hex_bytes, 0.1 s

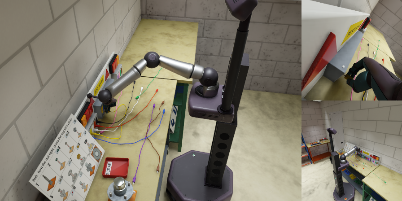R -281 1146 1347, -10 99 2, 14 0 99, 6, tips 15 35 124, 23 56 126, 7 56 126, -10 43 56, -22 42 51. Base. Camera 2070, 0 62 78, 100 0 0

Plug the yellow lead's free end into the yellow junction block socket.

8077FF800800800800FFF800800800800800800800800800800800800800800800800800800
